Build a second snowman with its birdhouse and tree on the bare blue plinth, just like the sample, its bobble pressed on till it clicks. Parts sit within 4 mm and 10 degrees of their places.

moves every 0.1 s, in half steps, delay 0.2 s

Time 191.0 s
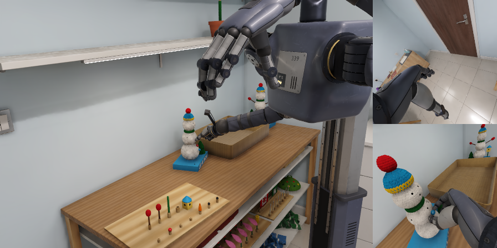C518 R508643636426562525532499595005t515533624i515562625m507544570r490541562l478540556e605588570 L520522366500600500595500532096t515512623i521394624m504394625r487393622l472396602e602521346

R504498499t500495500i500503500m500500502r500500502l500500502
R522486490i500503500
R541476476499498496500m500500502r500500502
R546478450503490489500m500500502e556468486
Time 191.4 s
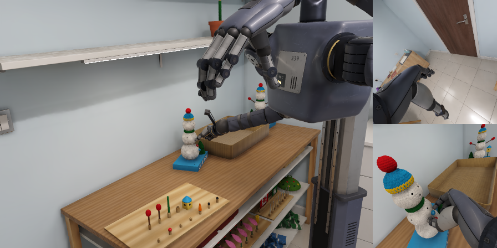C518 R509643636426562525532499595013t515527624i515566625m507544571r490541564l478540557e606588570 L520522366500600500595500533096t515512623i521394624m504394625r487393622l472396602e602521346

R539488423507482481500r500500501l501499501e555468483
R535496407508478477500m500500501e550470478
R529498403508478477500e545472475
R522500400510476476500r500500501l500500501e535476478
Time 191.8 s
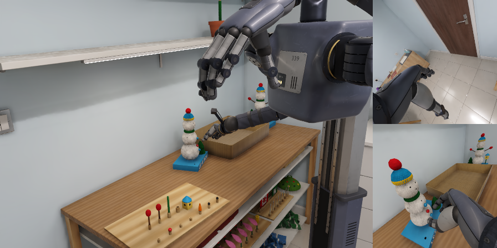C518 R518639623430569521523493597015t515526624i515568625m507544573r490541565l479539559e616582567 L520522366500600500595500533096t515512623i521394624m504394625r487393622l472396602e602521346

R514504399510476475500e526484482
R500506396510476475500e512494490
R488508397510476475500e492496523
R474512399508476475500e466500557
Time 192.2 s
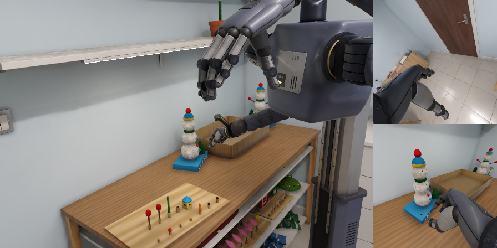C518 R523640601441579516504484599015t515526624i515568625m507544574r490541566l479539560e624578562 L520522366500600500595500533096t515512623i521394624m504394625r487393622l472396602e602521346

R465514402508476477500e444512567
R459516405508476477500e438532538
R455516406510476476500e441548504
R454514403510476476500e441554481
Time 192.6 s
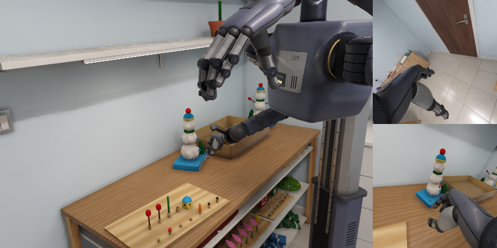C518 R518643579454588512484478596015t515526624i515568625m507544574r490541566l479539560e618578570 L520522366500600500595500533096t515512623i521394624m504394625r487393622l472396602e602521346

R456514402508476477500e438554471
R456516402508478477500e437552466
R455516405508478477500
R455516405508476477500e428546458
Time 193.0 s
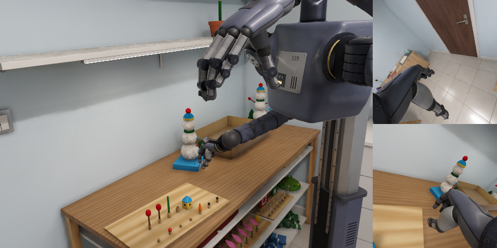C518 R509646558468594512463476590015t515526624i515568625m507544574r490541566l479539560e606589568 L520522366500600500595500533096t515512623i521394624m504394625r487393622l472396602e602521346

R457516404508476477500e413540472
R457516404510476476500e410534469
R455516405508476477500e406528462
R456518402508478475500e405524456
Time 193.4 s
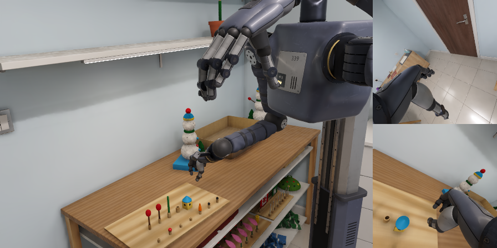C518 R500650537482597515445477580015t515526624i515568625m507544574r490541566l479539560e590599560 L520522366500600500595500533096t515512623i521394624m504394625r487393622l472396602e602521346

R457518404508478477500e412520443
R455520405508478477500e423514430
R455524405508476477500
R455526405508476477500
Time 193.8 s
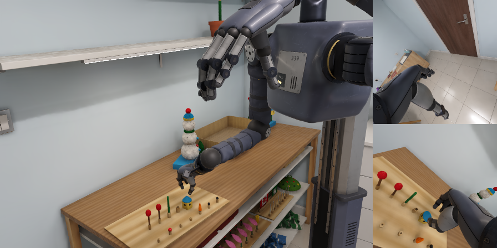C518 R491654517496598520429483568015t515526624i515568625m507544574r490541566l479539560e570605550 L520522366500600500595500533096t515512623i521394624m504394625r487393622l472396602e602521346

R455528406508478477500
R455528406510478476500
R457530412509478479500e422474422
R469532434506482484500e430474449
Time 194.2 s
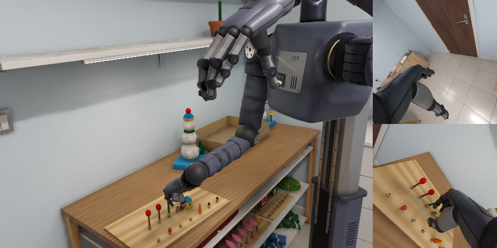C518 R482660497509596528416492554015t515526624i515568625m507544574r490541566l479539560e554605532 L520522366500600500595500533096t515512623i521394624m504394625r487393622l472396602e602521346

R481530462504490491500e448478471
R492520486501496496500
R497506497
hold
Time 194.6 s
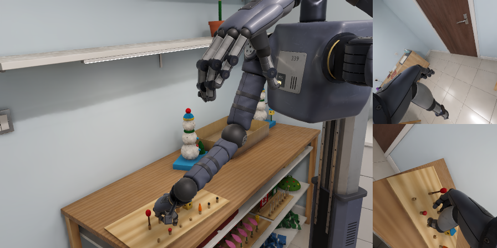C518 R476666484516593534410499545015t515526624i515568625m507544574r490541566l479539560e540600519 L520522366500600500595500533096t515512623i521394624m504394625r487393622l472396602e602521346

hold
hold
hold
hold
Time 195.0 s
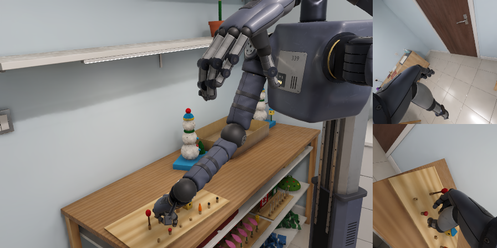C518 R476666484516593534410499544015t515526624i515568625m507544574r490541566l479539560e539599519 L520522366500600500595500532096t515512623i521394624m504394625r487393622l472396602e602521346

hold
R502516501e492498502
R503532503t500504500i500497500e484494502
R501534504t500505500i500491500
R501528504i500496500
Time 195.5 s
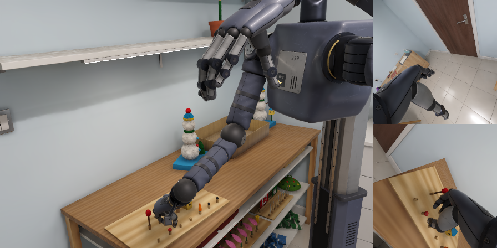C518 R476668484516593534410499544015t515526624i515568625m507544574r490541566l479539560e539599519 L520522366500600500595500532096t515512623i521394624m504394625r487393622l472396602e602521346

R501516502t500504500i500496500
Rt500504500i500497500
Rt500502499i500497499
Rt501511496i502488496m500500498r500500498l500500498
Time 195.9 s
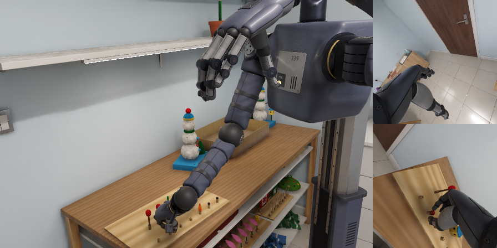C518 R476674485516593534410499544007t515531624i516562625m507544574r490541566l479539560e537598518 L520522366500600500595500532096t515512623i521394624m504394625r487393622l472396602e602521346

Rt502516495i503484495m500500497r500500497l501500497
Rt502520493i504481493m500500497
Rt502521492i503480491m500500497r500500497l501501497
R502500499t502518493i501482492m500500497r500500497
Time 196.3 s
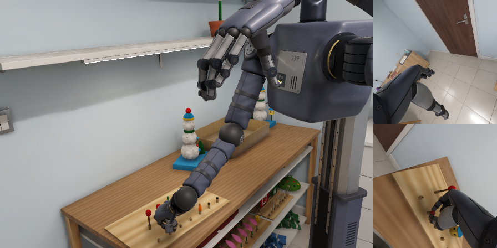C518 R476674485516593534410499544002t515534623i516558625m507544572r490541565l479539558e537598518 L520522366500600500595500532096t515512623i521394624m504394625r487393622l472396602e602521346

Rt503515495i502485494m500500497r500500497l500500498
Rt503513495i502487495m500500497r500500497l500500498
Rt503512496i502488496m500500497l500500498
Rt502511497i502490497m500500497r500501497l500501498
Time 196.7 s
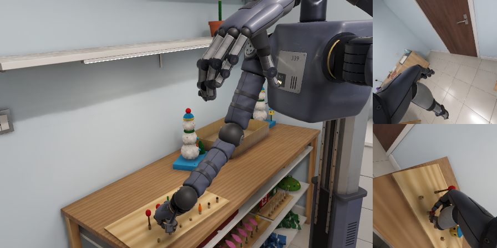C518 R476674485516593534410499544001t515535624i516558625m507544568r490540561l479540555e537598518 L520522366500600500595500533096t515512623i521394624m504394625r487393622l472396602e602521346

Rt502510497m500500497l500501498
Rt501509497m500501498r499501498
Rt501508498i501491497m500501498l500501499
Rt501507498i500492497r499501499l500501499
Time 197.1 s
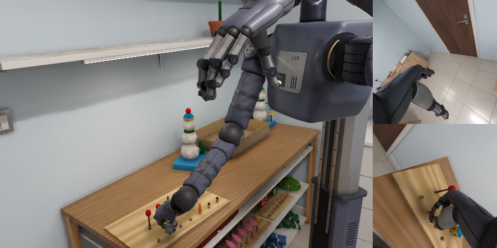C518 R477674485516593534410499544002t515535624i516559625m507544564r491541558l479541552e537598518 L520522366500600500595500533096t515512623i521394624m504394625r487393622l472396602e602521346

R502488501
R502468501i501493498r500501499
R504452513499504502500i501492498r500501499
R510442537496512507500
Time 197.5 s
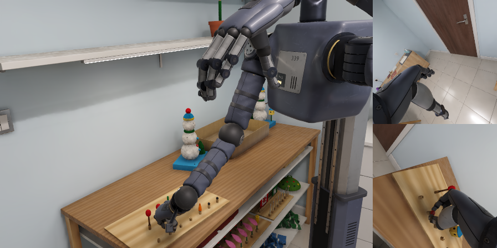C518 R477673485516593534410499544003t515534624i516559625m507545562r490542556l478542551e537598518 L520522366500600500595500533096t515512623i521394624m504394625r487393622l472396602e602521346

R514436558491522513500t501509498i501490497
R518430574490526517500t501508498i501491497
R520426581489528520500t501507498i501493498
R523428585489530520500t501506498i501494498m500500501e536506577
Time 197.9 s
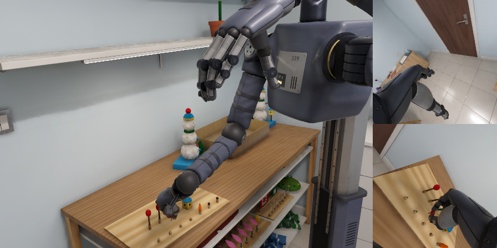C518 R478661491513595529414496552003t515534624i516559625m507545562r490543556l478542551e542602529 L520522366500600500595500532096t515512623i521394624m504394625r487393622l472396602e602521346

R524434587489532520500t501505499i501495499m500500502r500500501l500499501e535502573
R525444591489532520500i501496499r500500502l501499502e545502566
R525454597489530520500t501504499m499499502r500499502e569504547
R526464601491530519500i500496499m499499503r500499502l501499502e594506526
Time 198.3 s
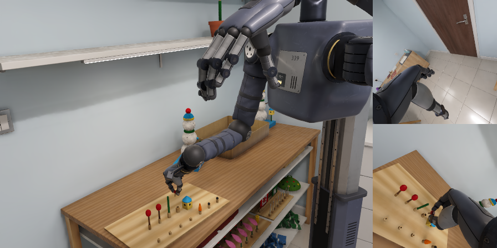C518 R483646509504598518429490569003t516534624i516559625m507545563r490543556l478542551e550603545 L520522366500600500595500532096t515512623i521394624m504394625r487393622l472396602e602521346

R529474606491532519500t500502499i500497499m500499503r500499502l500499502e603502511
R532484607491532519500i500498499m500500503r500499503l500499502e593494522
R530490610491530519500t500502500m500500503l500500502
R528492608491530519500t501504499i501496499r500500502
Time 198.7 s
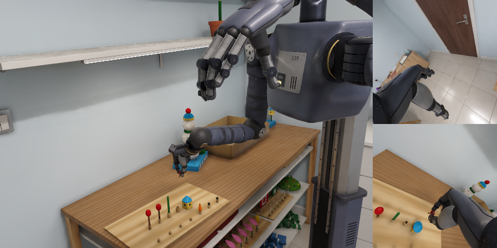C518 R488637530493599510448488584003t516534624i516559626m506544566r490541559l479540554e568604553 L520522366500600500595500532096t515512623i521394624m504394625r487393622l472396602e602521346

R530494608489530520500t501508498i501492498m500501500r500501500l501500500
R530494608489530520500m500500497r500501498l501501498e565472540
R530494608491528519500i501493498e560470535
R529494606491528519500t501506498i501495498m500500497r500501497l500501498e557472526
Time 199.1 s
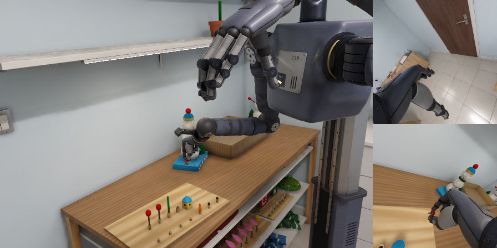C518 R494636553481598504469490595003t516534624i516559625m506544569r490541561l478540555e584600561 L520522366500600500595500532096t515512623i521394624m504394625r487393622l472396602e602521346

R531494604491530519500t501505499i501496499m500500499r500500499l500500499e555472518
R531494604489530520500t500504499i500496499l500499500e549472513
R529496606489530520500t500505499i500495499m500500501e544474509
R529496606491530519500e537478506
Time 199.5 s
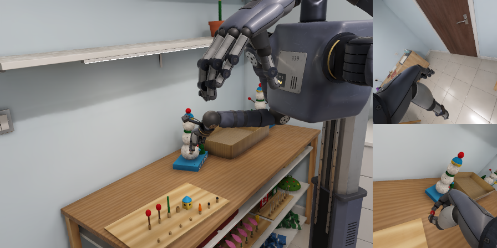C518 R500634576467595502492495600003t516534624i516559625m506544565r490542558l478541553e597594568 L520522366500600500595500533096t515512623i521394624m504394625r487393622l472396602e602521346

R529494606491528519500t501504499i501496498m500500501r500500501l501500501e530482504
R531496605488528518500t501503500i501497499m500500502r500500502e524486504
R531500604488530518500t500502499i500498499m500500503r500499502l500500502e516488504
R529502604491530519500t500504499i500496499e510490506
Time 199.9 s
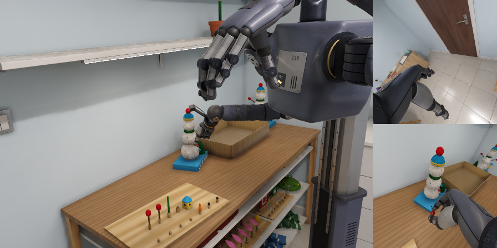C518 R506633599455589503513504599003t515534624i516559625m507544566r490542559l479540554e605589569 L520522366500600500595500533096t515512623i521394624m504394625r487393622l472396602e602521346

R529502604491530519500t500503499i500496499e504494507
R528502602490528517500t501505499i501495499e496496509
R516506587492524515500m500500499e487500512
R498512559494516510500r500501499l501500499e477506513
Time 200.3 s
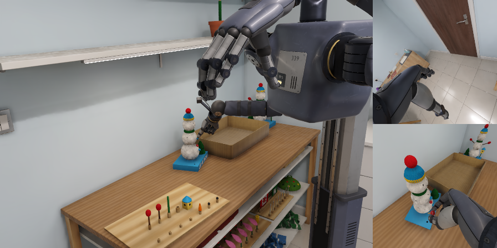C518 R512633621443582507533515593003t515534624i516559625m507544569r490541561l478540555e608586571 L520522366500600500595500533096t515512623i521394624m504394625r487393622l472396602e602521346

R488512530499508504500t500503499i500496499
Ri500497499
R498500501t500502499i500498499m500500501r500500501l500500501
R500498500500500500500m500500502r500499502
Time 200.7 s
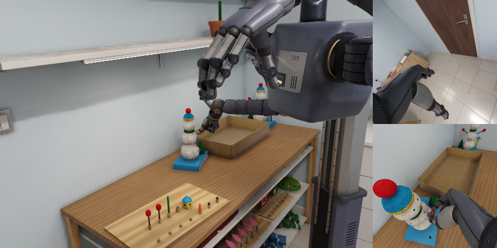C518 R512635635438578510543523588003t516534624i516559626m507544568r490541560l479540555e604587573 L520522366500600500595500532096t515512623i521394624m504394625r487393622l472396602e602521346

Rl500499502
Rt501506499i501494499
Rt501509498i502491498m500500497r500501498l500500498
Rt501510497i502491497r500500497l501501498
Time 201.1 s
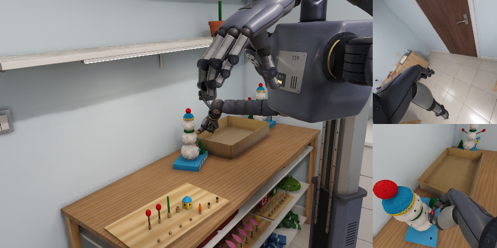C518 R512635635438578510543522587003t516533624i516559625m507544570r490541562l479540556e604587573 L520522366500600500595500533096t515512623i521394624m504394625r487393622l472396602e602521346

Rt501507498i501493497m500500497r500500497l501501498
Rt500505499i500495498m500500497r499501498l500501498
Rt500504499i500496499m500500499
R500502500502502501500r500501500
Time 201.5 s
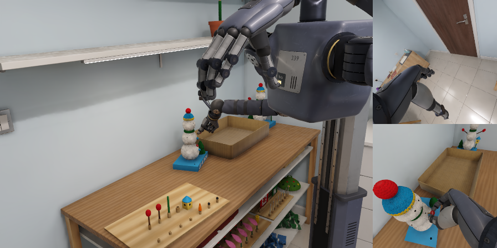C518 R512635635438578510543522587002t516534624i516559625m507544567r491541560l479540554e604587573 L520522366500600500595500532096t515512623i521394624m504394625r487393622l472396602e602521346

R498502499505506503500m500500501r500500501l500500501
R496502499505508503500t501504499m500500501
R496502499505508503500t500503499i500497499m500500502r500499501l501499502
R496502499m500500502r500499502
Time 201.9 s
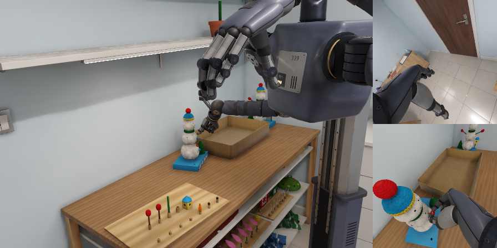C518 R512635635438577513544521587003t515534624i516559625m507544566r490542559l478541553e603588572 L520522366500600500595500532096t515512623i521394624m504394625r487393622l472396602e602521346

R494504502502502499500t500502499i500498499m500500503l501499502
R492504502t501503499i501497499r500500502
R490506503t501505499i501495499r500500501
Rt501508498i501492498m500500498r500501499l500501499
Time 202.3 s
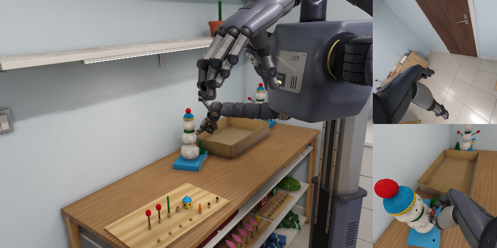C518 R511635636437576517547520586003t515533624i516559625m507544569r490541561l479540555e601590570 L520522366500600500595500532096t515512623i521394624m504394625r487393622l472396602e602521346

Rt501510498i501490497m500500497r500500497l500500498
R500500500t501508498i501492497r500500497l500500498
Rt501506498i501494498m500500497r500501497l500501498
Rt501505499i501496499
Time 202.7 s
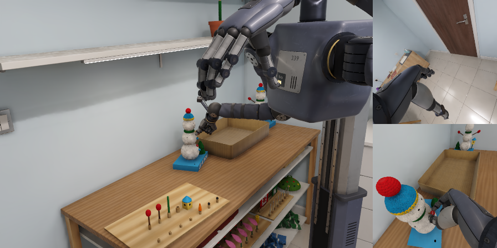C518 R509636636438576517548519586002t516534624i516559625m507544568r490541560l479540555e600591570 L520522366500600500595500532096t515512623i521394624m504394625r487393622l472396602e602521346

Rt500504499i500497499m499500500r500501500
Rm499500502r500499502l501500501
R498500501t500503499i500497499l501499502
Rm500500502r500499502
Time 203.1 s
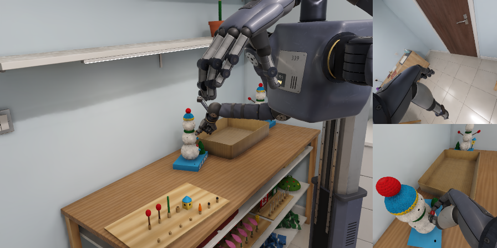C518 R509636636438576517548519586003t516534624i516559625m507544565r490542558l478541553e600591570 L520522366500600500595500532096t515512623i521394624m504394625r487393622l472396602e602521346

Rm500500502r500500502l500499502
Ri501496499
Rt501505499i501495499
Rm500500499r500500499l500500499
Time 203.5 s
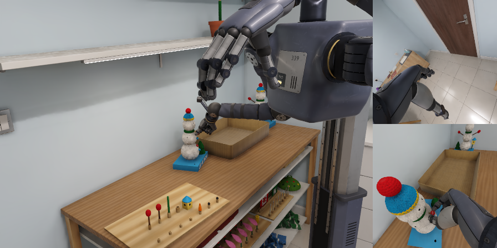C518 R509636636438576517548519586003t515534624i516559625m506544568r490541561l479540555e600591570 L520522366500600500595500532096t515512623i521394624m504394625r487393622l472396602e602521346

R496502501
R492504502t500504499l500501499
R490504503t500503499i500497499
R493504504t500502499i500498499m500500501
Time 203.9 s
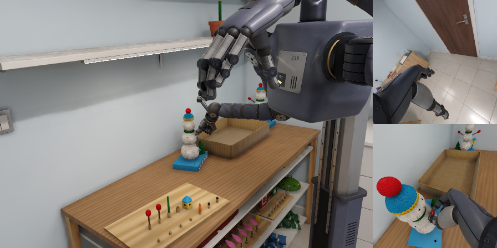C518 R509636636438576517548519586003t516534624i516559626m506544568r490541561l478540555e599591570 L520522366500600500595500532096t515512623i521394624m504394625r487393622l472396602e602521346

R495504504t500501500i500499500l500499500
R496502501t500499500i500501500m500500499
Rt501498500i500502500m500500499
Rt501497500i500503500
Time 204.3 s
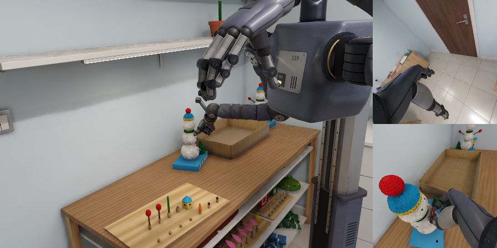C518 R507637637438576517548519586004t515533624i516559626m506544569r490541561l478540555e598592571 L520522366500600500595500532096t515512623i521394624m504394625r487393622l472396602e602521346

Rt501495500i500504500
Rt500494501i499505500m500500502r500500502l501500502
Rm500499504l501500503
Rt500499500m500500505r500500503l500500504
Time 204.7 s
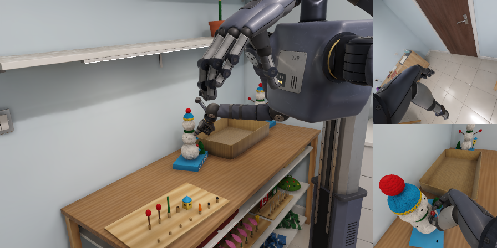C518 R507637637437576517547520586008t515531624i516563626m506544568r490541560l478539555e598592571 L520522366500600500595500532096t515512623i521394624m504394625r487393622l472396602e602521346

Rm500499503l500500502
Rm500500502r500500502l500500502
Ri500499500m500500502
Rr500499502
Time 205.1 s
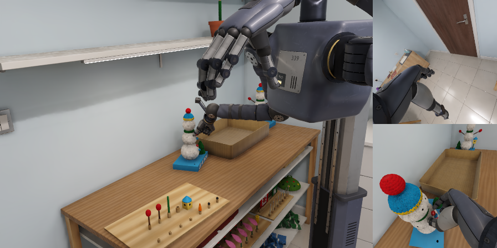C518 R507637637438576517548519586012t515528624i515567626m506543573r490541564l478539559e597592571 L520522366500600500595500533096t515512623i521394624m504394625r487393622l472396602e602521346

R511492495t500501500
R530476488e535486499
R536478465500492494500
R524498437500482484500e540482493
R512518416500478477500e532474512
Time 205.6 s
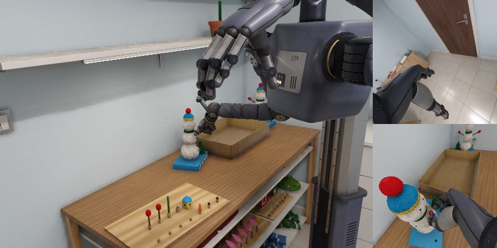C518 R510635636438576517548519586011t515528624i515566626m506543574r490540566l479539560e601591571 L520522366500600500595500533096t515512623i521394624m504394625r487393622l472396602e602521346

R508528409501474475500e525476516
R507530407501474473500e516488506
R507530407501474473500e507498496
R507530405501474473500e502502493
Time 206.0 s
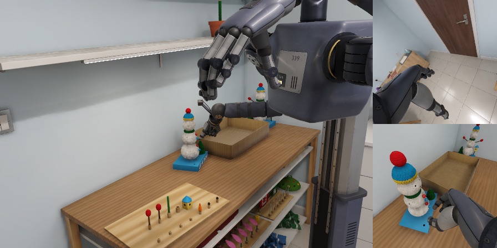C518 R514637619448585509536512592011t515529624i515566626m506543574r490540566l479539560e608586572 L520522366500600500595500533096t515512623i521394624m504394625r487393622l472396602e602521346

R508530402501474473500e496506493
R508530400501474475500e492510492
R506530401503474474500e487514489
R506530401503474474500e481520484
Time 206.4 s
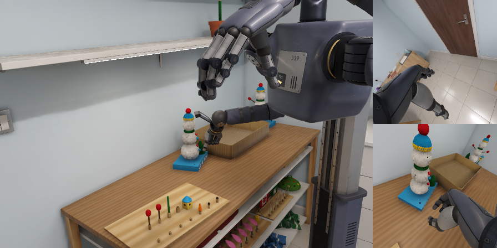C518 R517644598465594502520505598011t515529624i515566626m506543574r490540566l479539560e609586570 L520522366500600500595500532096t515512623i521394624m504394625r487393622l472396602e602521346

R506530401503476474500e476524482
R508532400503476474500e471526477
R507532398503476474500e463524485
R505532399503476474500e455526488
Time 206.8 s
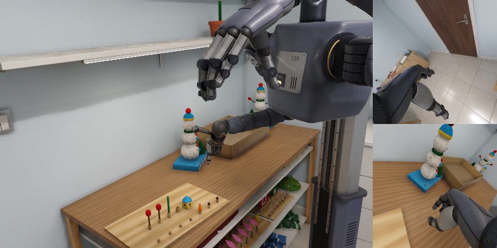C518 R519651576483599500502500600011t515529624i515566626m506543574r490540566l479539560e605590567 L520522366500600500595500533096t515512623i521394624m504394625r487393622l472396602e602521346

R506532401505476474500e448528485
R508532400503476474500e450530470
R508532400503478474500e455530456
R507532413502480477500
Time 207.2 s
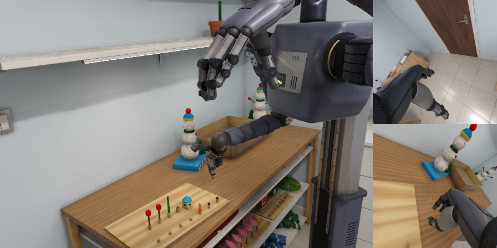C518 R521658555502600502484498599011t515529624i515566626m506543574r490540566l479539560e596596563 L520522366500600500595500533096t515512623i521394624m504394625r487393622l472396602e602521346

R503534437502484483500
R503528464501492489500
R503512487
R501502498
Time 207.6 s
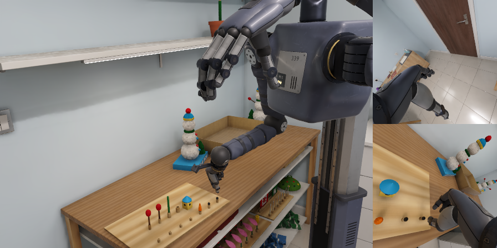C518 R523665537518598507469499595011t515529624i515566626m506543574r490540566l479539560e588601554 L520522366500600500595500532096t515512623i521394624m504394625r487393622l472396602e602521346

hold
hold
hold
hold
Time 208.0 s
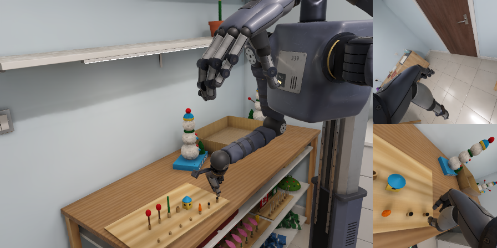C518 R523667535520598507468500595011t515529624i515566626m506543574r490540566l479539560e587602553 L520522366500600500595500532096t515512623i521394624m504394625r487393622l472396602e602521346

hold
hold
R501516502
R502530501500498500500t499504500i500495500
R502532501t500505500i501494500
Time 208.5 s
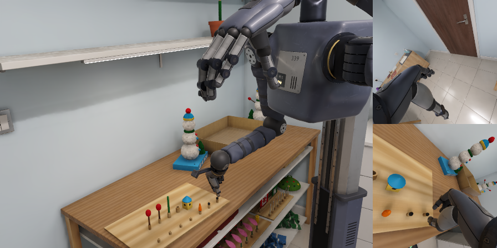C518 R523667535520598507468500595011t515529624i515566626m506543574r490540566l479539560e587602553 L520522366500600500595500532096t515512623i521394624m504394625r487393622l472396602e602521346

R502528501i501493500
R502516499t500504500
Rt501506499i501493498m500500499r500500499l500500499
R500500500t500502500i500499500m500501500r499500500l501500500
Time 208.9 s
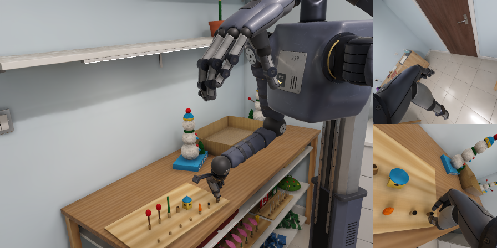C518 R524673535520598507467500595004t515533624i516560626m506543574r490540566l479539560e586602552 L520522366500600500595500533096t515512623i521394624m504394625r487393622l472396602e602521346

Rt500503499i500496499
Rt500507497i501492497m500500497r500501498l500500498
Rt500505498i501492497r500500497l500500497
R501496502i501494499m500500497r500500497
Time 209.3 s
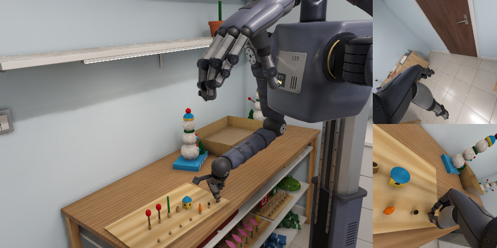C518 R524674535520598507468500595001t515535624i516558626m506544574r490540566l479539560e586602551 L520522366500600500595500532096t515512623i521394624m504394625r487393622l472396602e602521346

R501480502t501508498i501492498m500500497r500500497l501501498
R500462506501502502500t501510497i502490496m500500497r500500497l501501498
R497454526503506510500t501508498i502491497m500500497r500500497l501501498
R495454551505510519500t501506499i501494498m500500497r500500497l500500498e521484538
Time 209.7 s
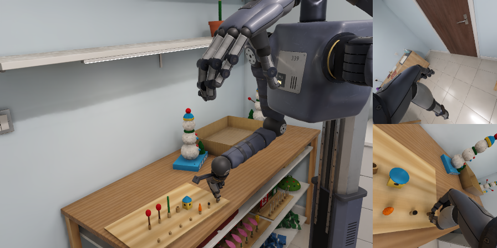C518 R524672535520598507467500595000t515535624i516556626m506544570r490540562l479540556e587602552 L520522366500600500595500532096t515512623i521394624m504394625r487393622l472396602e602521346

R494454570509516525500t500505499i500496499m500500497r500501498l500500498e527478544
R492454583510518528500t501504499i500496499m500500499e531476543
R491454588510518530500m500500501r500501501l500500501e532476541
R491454588510520530500t501503499i501497499m500500502e532474539
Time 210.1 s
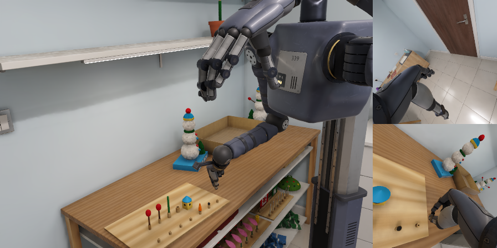C518 R523662545508599510475493597000t515535624i516556626m507544566r490540559l479540554e591599559 L520522366500600500595500532096t515512623i521394624m504394625r487393622l472396602e602521346

R492452585510520530500t500502499i500497499m500500502r500500502l500500502e528474534
R492454585510518530500i500498499m500500503r500500502e527474530
R490454586512518530500t500501500r500500502l501499502e524476529
R490454586512520530500t500503499i500497499r500500502e521476525
